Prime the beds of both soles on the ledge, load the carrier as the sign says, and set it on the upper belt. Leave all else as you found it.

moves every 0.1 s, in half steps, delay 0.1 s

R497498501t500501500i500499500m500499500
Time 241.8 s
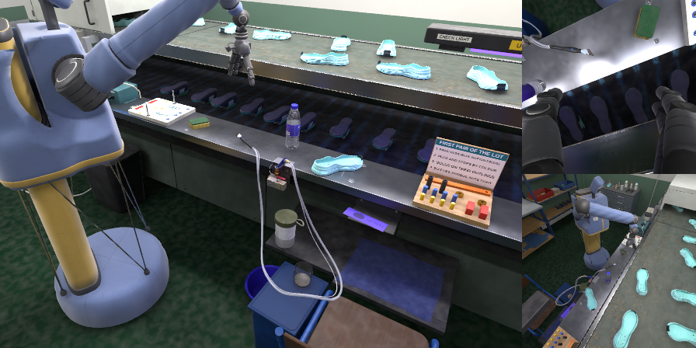C534 R482637672500600500446500584152t500408677i515590678m485590678e469524565

R496498500t500509500i500491500m500491500
R491502500t500512500i500488500m500488500
R484506500t500511499i500489499m500489499
R476512498t500508499i500490499m500490499
R465520497500502500500t500507500i500489500m500489500
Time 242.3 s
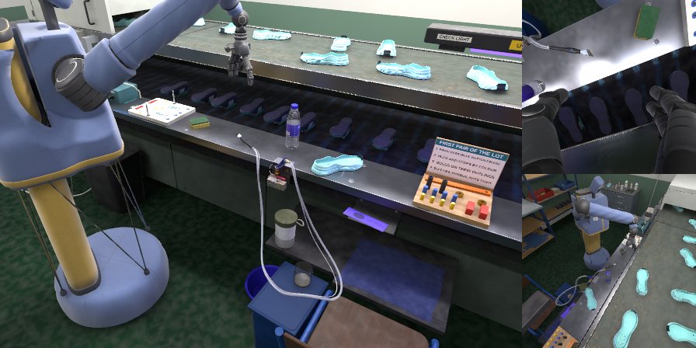C534 R481638672500600500446500584135t500420677i515578678m485578678e469524565

R459526496t500506500i500488500m500488500
R450534496500502500500t500506500i500488500m500488500
R442538494500502500500t500507500i500488500m500488500
R437542495500502500500t500508500i500488500m500488500e509520509
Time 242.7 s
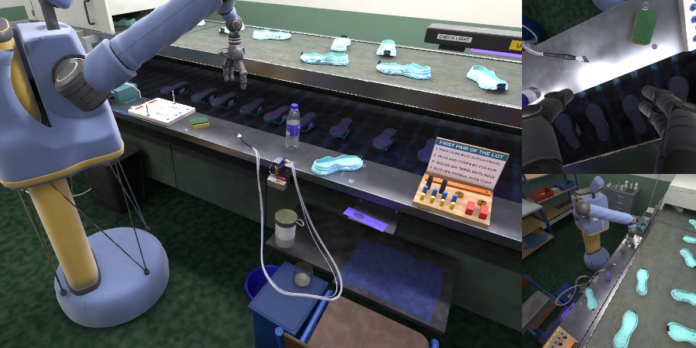C534 R473644671500600500447500585113t500428677i515564678m485564678e471527565

R435544494500502500500t500508500i500495500m500495500e507518513
R433546493500504500500t500509500i500495500m500495500
R433544493t500509500i500497500m500497500
R436544493499502502500t500505500i500499500m500499500
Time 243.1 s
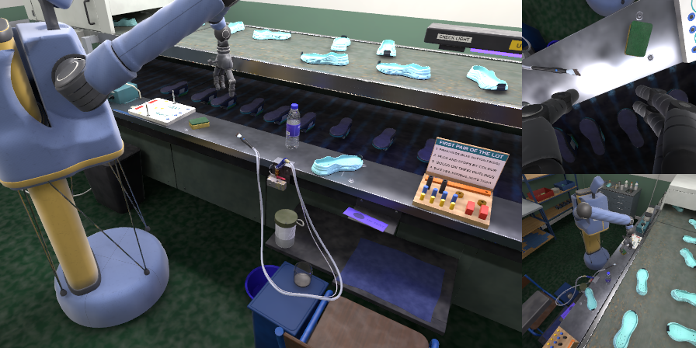C534 R460654670501600500449500586094t500438677i515554678m485554678e472531568

R435544494500502500500t500506500i500492500m500492500
R433546493500502500500t500501500i500499500m500499500e505526523
R435544494500502500500t500503500e505526525
R436542493t500502500e505528525
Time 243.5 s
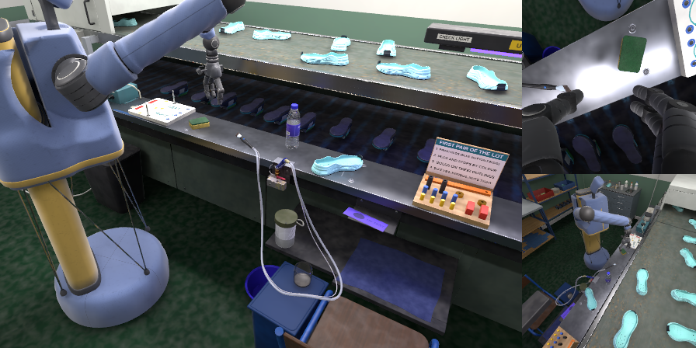C534 R446664669501600500451500587082t500445677i515549678m485549678e474536572

R438542493499504502500e506530526
R444538495e505528525
R450534496e503526524
R456530497500502500500e502522522
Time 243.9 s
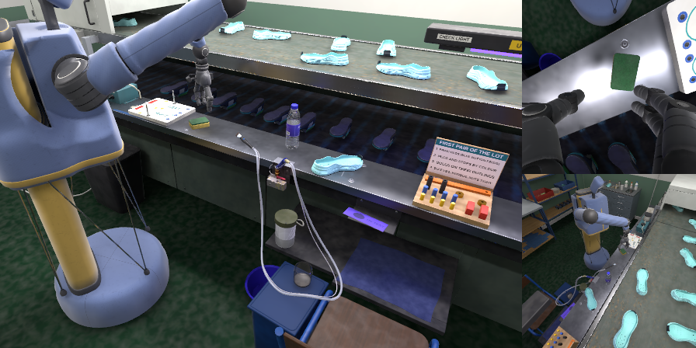C534 R434673667500600500453500588082t500447677i515551678m485551678e474541578

R462524498
R471522498
R480520498
R489516499
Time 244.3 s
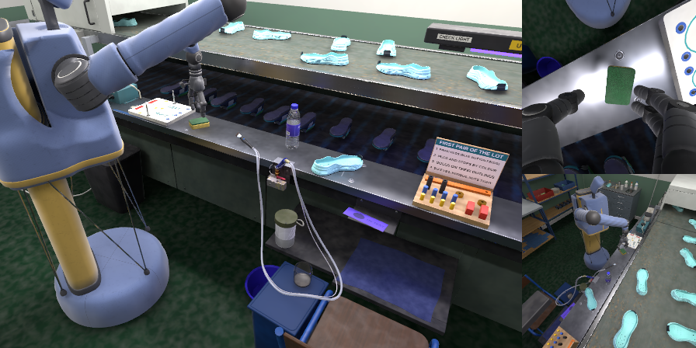C534 R426679667500600500453500588082t500447677i515551678m485551678e473544583

R496510500
R497504501
R497500501
hold
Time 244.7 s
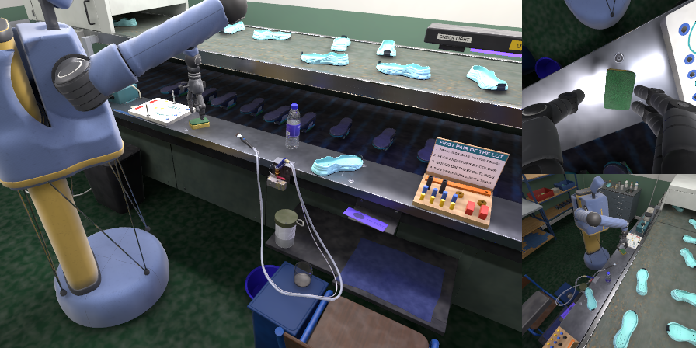C534 R425682667500600500453500588082t500447677i515551678m485551678e474547584

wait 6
R496496500
hold
hold
R496500503
R495508509500502500500
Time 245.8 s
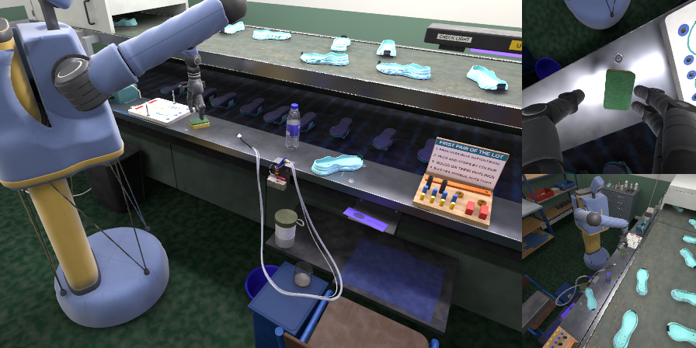C534 R425682667500600500453500588082t500447677i515551678m485551678e474547584

R495520518500504500500
R495538527500504500500e500530530
R495552531502506501500e499540536
R495556522
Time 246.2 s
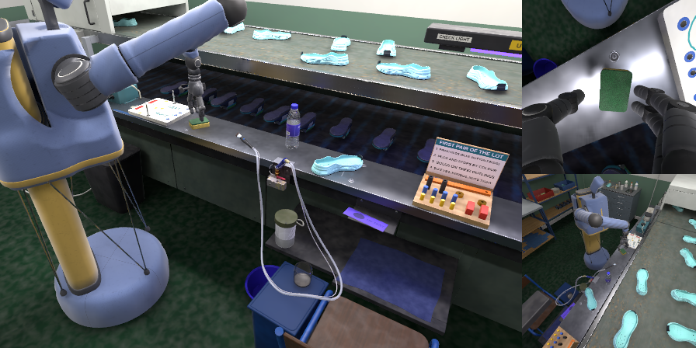C534 R424686670500600500455500589082t500447677i515551678m485551678e473550588

R498552508
R497536501
R497520501
R497508501
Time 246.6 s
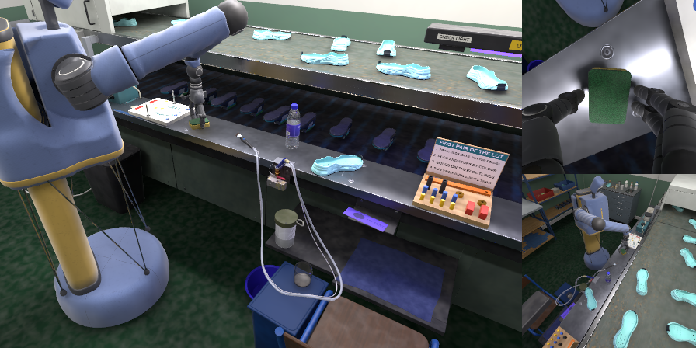C534 R424697673499600500457500590082t500447677i515551678m485551678e474558593

hold
hold
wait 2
Rt500508500i500492500m500492500
Rt500512500i500488500m500488500
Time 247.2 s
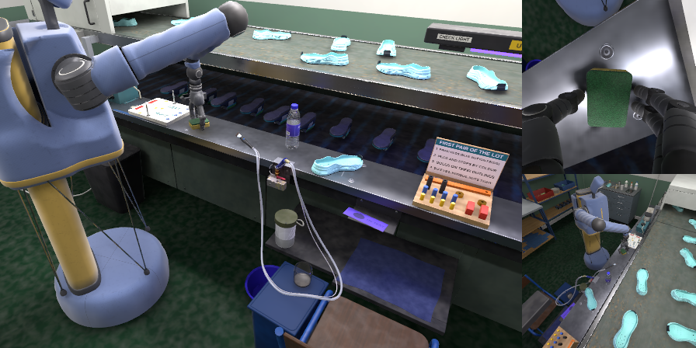C534 R424699673499600501457499590082t500447677i515551678m485551678e474559593

Rt500512500i500488500m500488500
Rt500501500i500499500m500499500
Rt500504499i500497499m500497499
Rt500505499i500496499m500496499
R498492499
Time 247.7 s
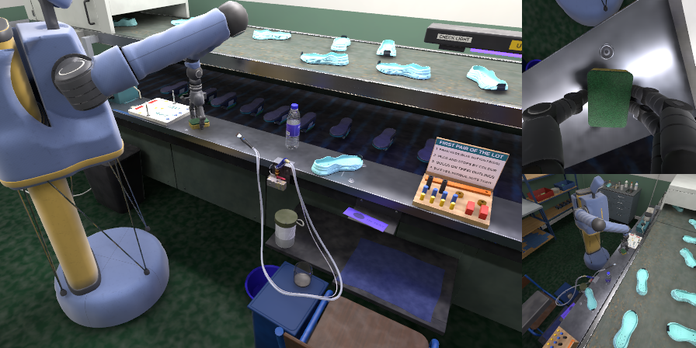C534 R424699673500600501457499590062t500457677i515541678m485541678e474559593

R498480499i500497500m500497500
R506460497t500504500i500497500m500497500
R520442493e500460470
R551444482i500497500m500497500
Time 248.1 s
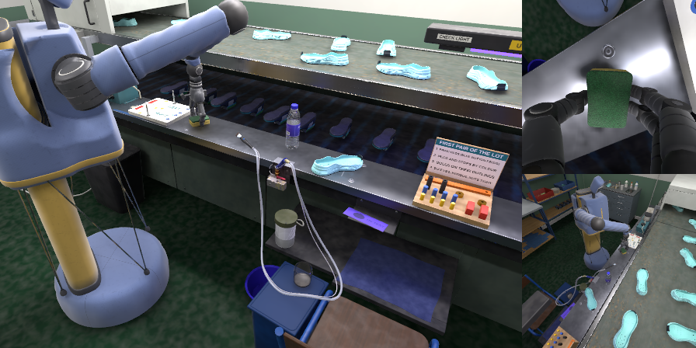C534 R425693672500600501457499590057t500460676i515539678m485539678e475557591

R585466469t500504499i500497500m500497500
R611486460e532494420
R619496457i500497500m500497500e529498420
R620498456e527502426
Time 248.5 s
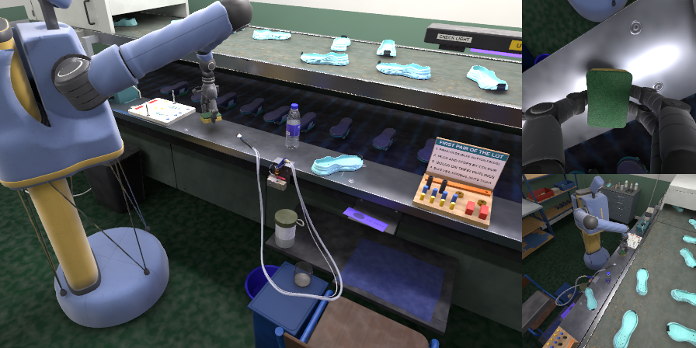C534 R445687665499600501457499590055t500461676i515538678m485539678e479551577

R617498456499500497500i500497500m500497500e525504429
R617496456t500503500e520502434
R617498456m500497500e518504437
R619496457i500497500e515506442
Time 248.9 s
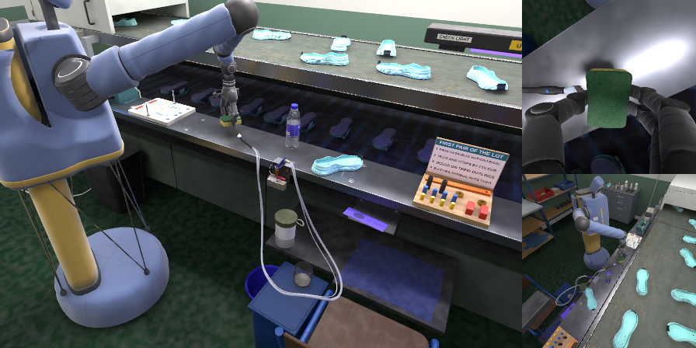C534 R470687655499600501457499590054t500461676i515538678m485538678e484550562

R620498456t500504499m500496499e513506446
R614498457i500496499e513514455
R608496461e520536450
R599498465e520540459
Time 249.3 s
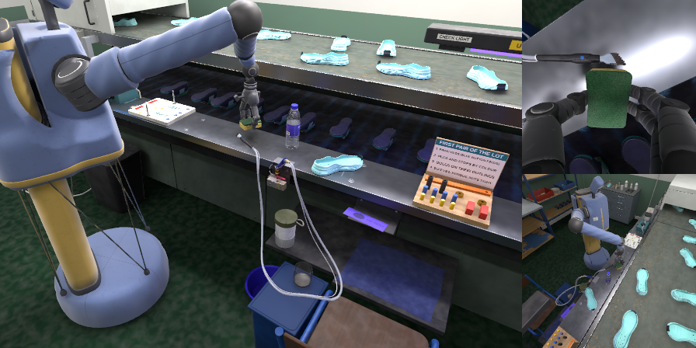C534 R495687646499600500457499590053t500462676i515537678m485537678e487552549

R589504466e513528471
R570512476
R547530485e515546490
R525540491e518562492
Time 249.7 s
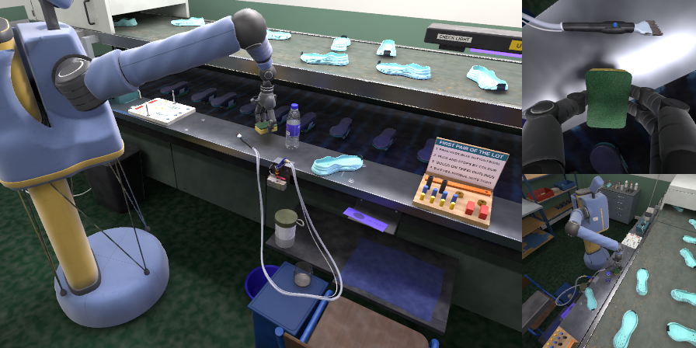C534 R513690639499600500457499590052t500462676i515536678m485537678e489557542

R510542494
R501530498
R497516501
R496508503
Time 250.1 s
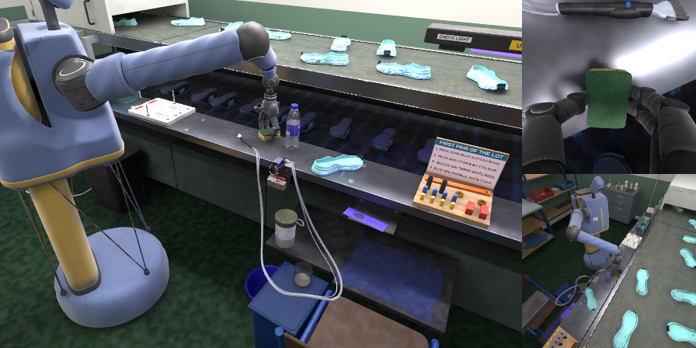C534 R515698638500600500457500590052t500462676i515536678m485537678e492566541

hold
R497498501
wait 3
Ri500498500
Rt500499500i500501500m500501500
Rt500493500i500508500m500508500
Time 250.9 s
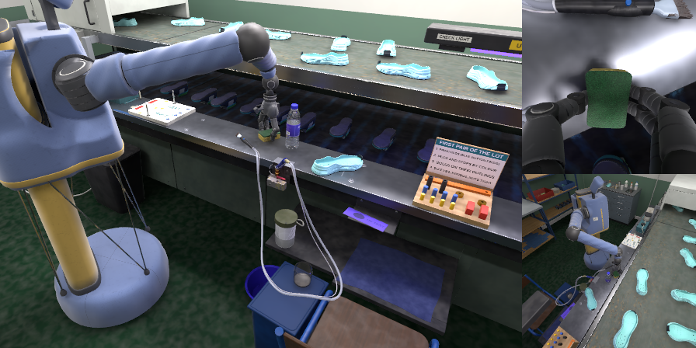C534 R515699638500600500457500590052t500462676i515536678m485537678e492567541

Rt500488500i500512500m500512500
Rt500489500i500511500m500511500
Rt500493500
Rt500498500i500503500m500503500
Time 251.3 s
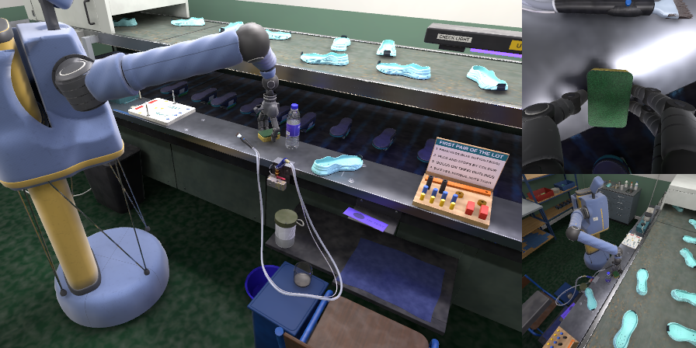C534 R515699638500600500457500590073t500451676i515547678m485547678e492567541

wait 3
R497496501
R497490501e501498503
R497482501e501490503
R497474501e502482501
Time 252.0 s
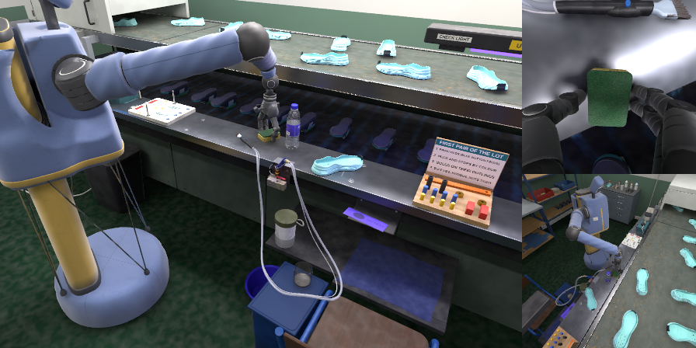C534 R515698638500600500457500590078t500449676i515549678m485550678e492567541

R497470501e502478501
R498462499e501470503
R498456499e501464503
R497448501e502458501
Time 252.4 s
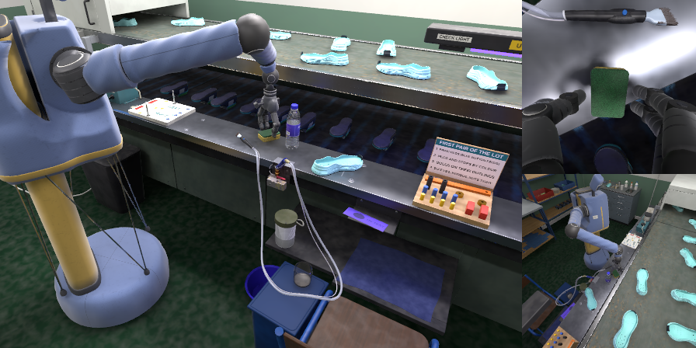C534 R515691638500600500457500590078t500449676i515549678m485550678e492561541

R497442501e500456500
R497446501e500460500
R497454501e501464503
R497458501e501464503
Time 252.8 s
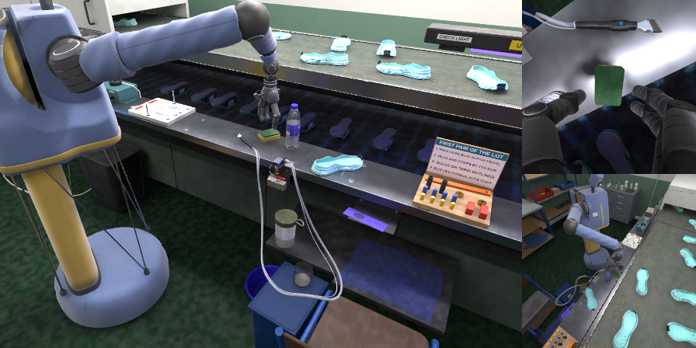C534 R515680638500600500457500590078t500449676i515549678m485550678e492551541

R497460501e501466503
R497462501e501470503
R497460501e502470501
R497456501e502466501
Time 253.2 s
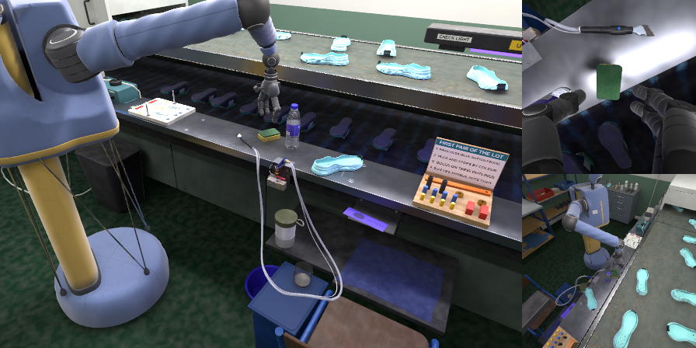C534 R515672638500600500457500590078t500449676i515549678m485550678e492542541

R497456501e501464503
R496458500e501466503
R496458500e502468501
R497458501e502466501
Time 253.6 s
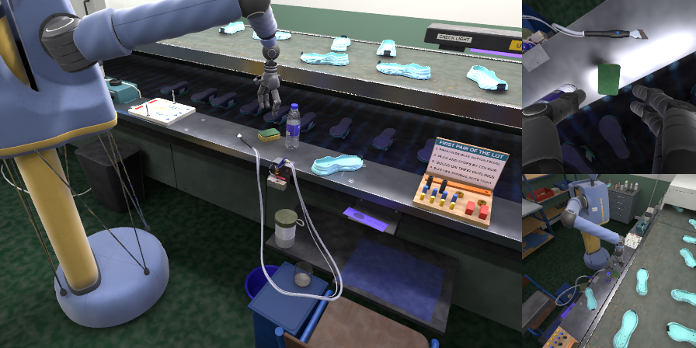C534 R515664638500600500457500590078t500449676i515549678m485550678e492534541

R497458501e501464503
R497458501e501466503
R497456501e501466503
R497456501e501466503
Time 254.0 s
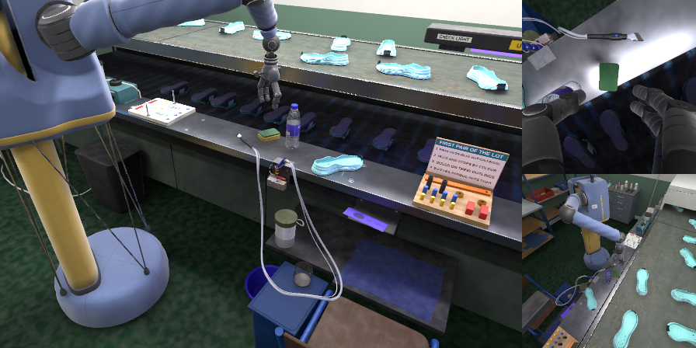C534 R515655638500600500457500590078t500449676i515549678m485550678e492526541

R497460501e501468503
R497462501e501470503
R497462501e502470501
R497460501e502468501
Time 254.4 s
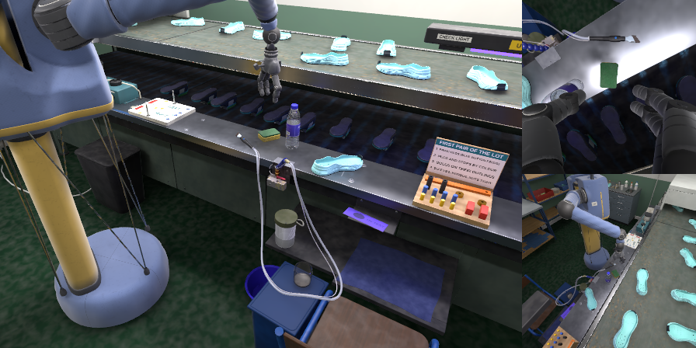C534 R515647638500600500457500590078t500449676i515549678m485550678e492518541

R496460500e501468503
R497462501e501470503
R497462501e501470503
R497460501e502470501
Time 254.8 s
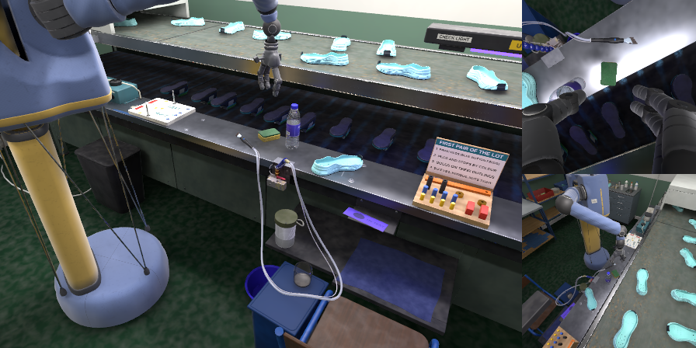C534 R515640638500600500457500590078t500449676i515549678m485550678e492510541

R497456501e502468501
R497458501e501466503
R496462500e501468503
R496462500e501470503
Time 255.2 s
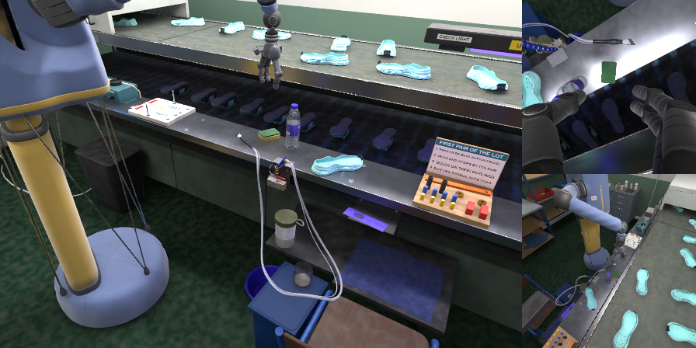C534 R515632638500600500457500590078t500449676i515549678m485550678e492502541

R497462501e501470503
R497462501e501470503
R497462501e501470503
R497462501e502472501
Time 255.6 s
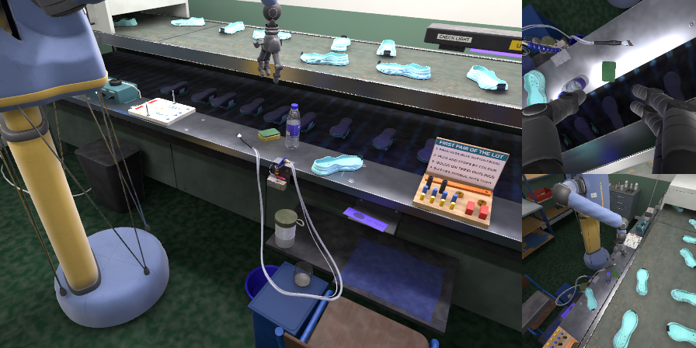C534 R515624638500600500457500590078t500449676i515549678m485550678e492494541

R497460501e502470501
R496460500e503468504
R496460500e503466504
R497462501e502466505
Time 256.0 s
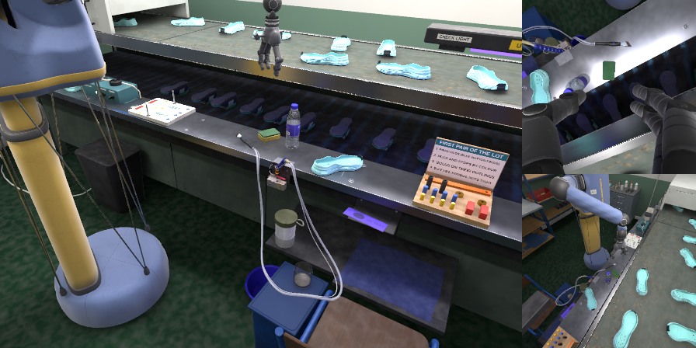C534 R515617638500600500457500590078t500449676i515549678m485550678e492487541

R497468501e502472505
R497474501e503480504
R496482500e501490503
hold
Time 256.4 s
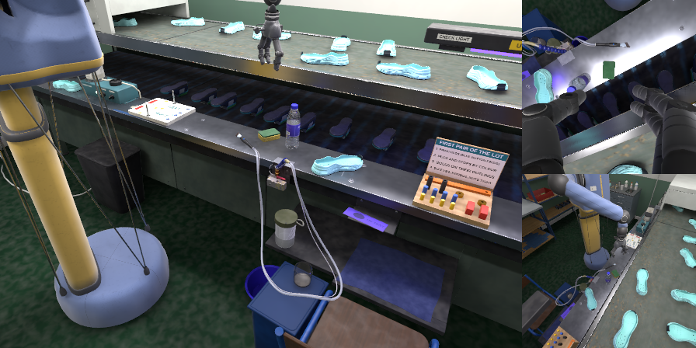C534 R515611638500600500457500590078t500449676i515549678m485550678e492480542

hold
hold
hold
R491500491500496500500t500498500i500502500m500502500
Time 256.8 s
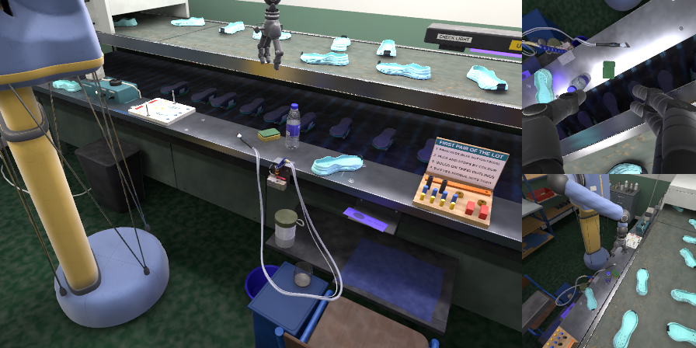C534 R515611638500600500457500590078t500449676i515549678m485550678e492479541

R486506476500492500500t500489500i500511500m500511500
R475516450500486500500t500481500i500519500m500519500
R465526426500478500500t500482500i500518500m500518500
R454536405500470500500e504508420
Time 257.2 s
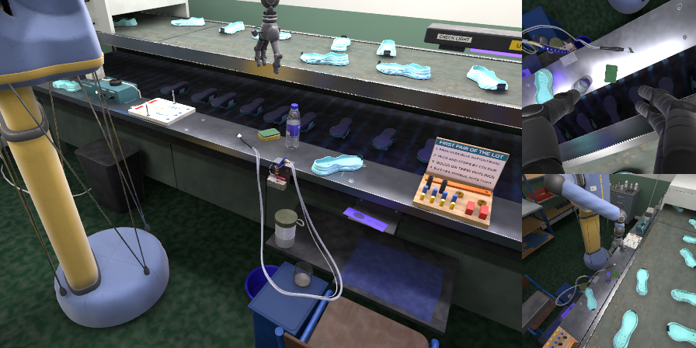C534 R512614631500600500450500587105t500435677i515563678m485563678e493479536

R448540394500466500500e502510412
R445544388500466500500e499514409
R445544388499466502500e497518405
R446544386499466502500e493520408
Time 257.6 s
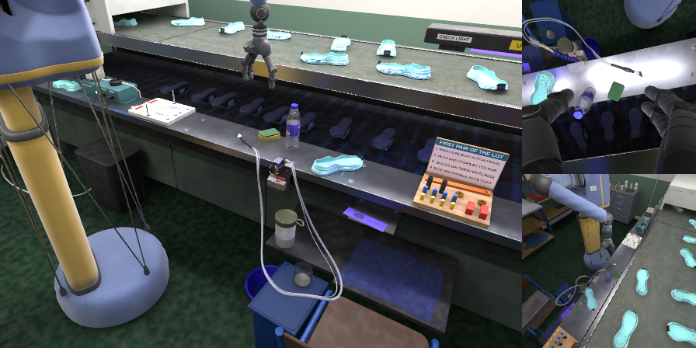C534 R501623608500600500430500572119t500428676i515570678m485570678e493481518

R446544389500466500500e490524406
R445544388500464500500e486528404
R445544388499464502500e483530405
R445544388499466502500e480530407
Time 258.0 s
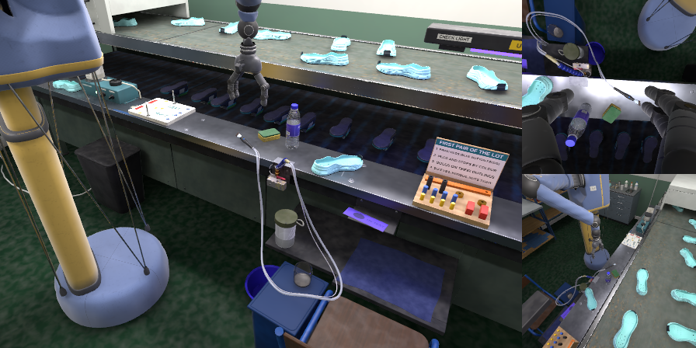C534 R490633584500600501414500551120t500428676i515570678m485570678e490485497

R446544386500466500500e474532402
R446544389500466500500e469534394
R445544391500466500500e462544393
R449540397498468499500e454566384
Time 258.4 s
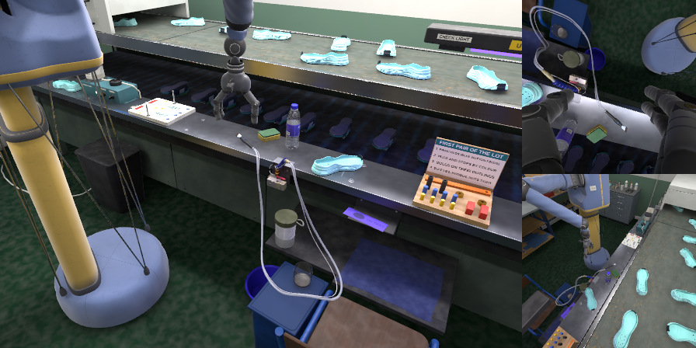C534 R479643561500600501404500528120t500428676i515570678m485570678e485491477

R453536406498470499500e444584376
R461530422500476500500e442580389
R470524438500480500500
R477518458500486500500
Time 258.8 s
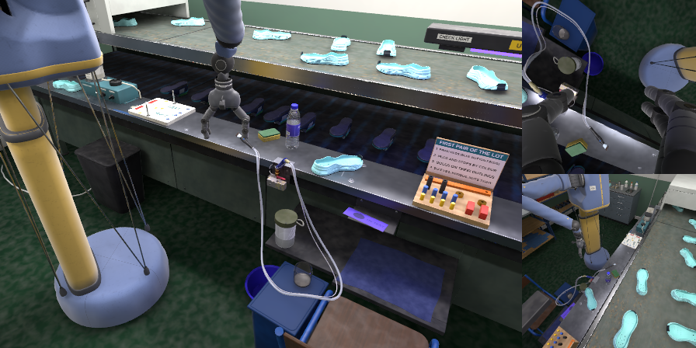C534 R470651541500600501400500507120t500428676i515570678m485570678e474506453

R485508478498492499500e471538457
R492502489
R496498495
R499496502500500500500
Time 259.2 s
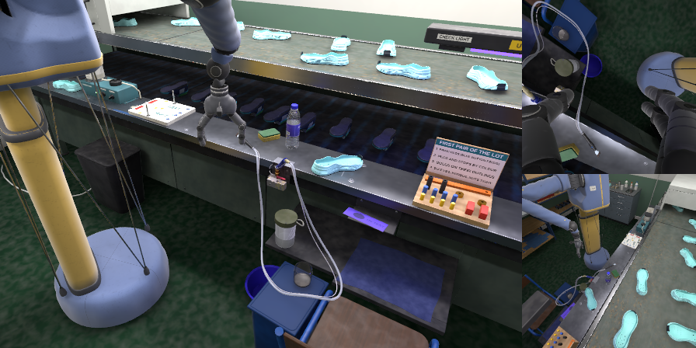C534 R467653536500600500400500502120t500428676i515570678m485570678e468512444

hold
hold
B500503505
B501509513
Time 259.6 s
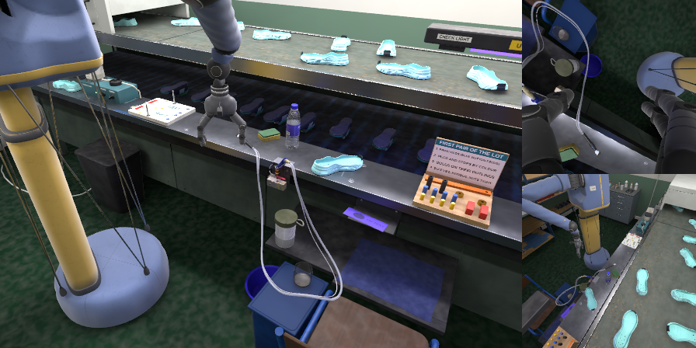C534 R468653537500600500400500502120t500428676i515570678m485570678e468512444

B501516524
B502522534
B502528544
R496496503 B502534553
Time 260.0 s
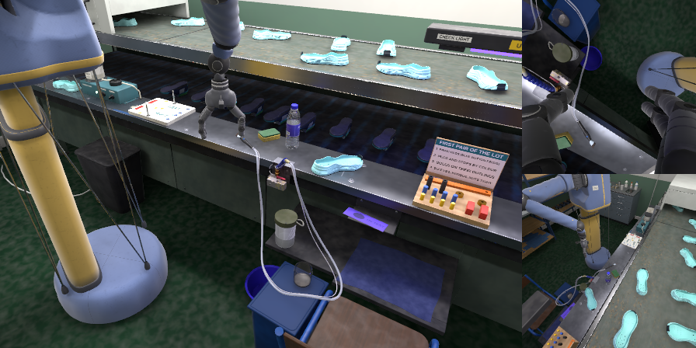C534 R466653556500600500400500494120t500428676i515570678m485570678e474512461

B502540560
B502545567
B502548573
R496496500 B501550578
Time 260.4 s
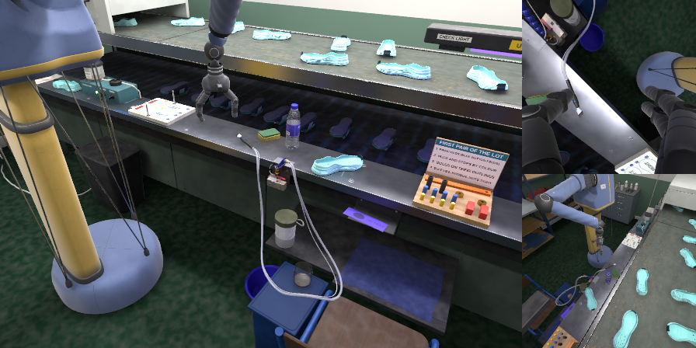C534 R456653599500600500403500476120t500428676i515570678m485570678e481512504

B501553581
B502554582
B502554583
B502553581
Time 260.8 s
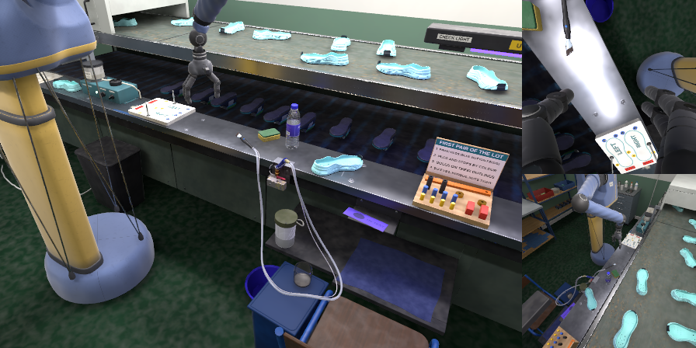C534 R432653651500600500411500454120t500428676i515570678m485570678e479512564

B502552579
B502549574
B501545570
B501541562
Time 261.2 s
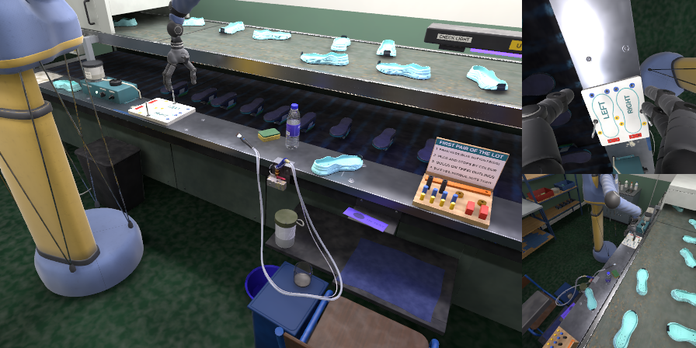C534 R399653695500600499424500435120t500428676i515570678m485570678e463512620

B502536554
B502530546
B501523537
B501517526
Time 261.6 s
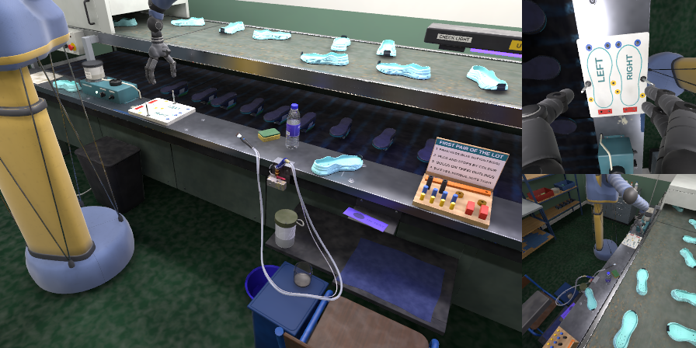C534 R371653719500600499435500424120t500428676i515570678m485570678e445512658

B501510515
hold
hold
hold
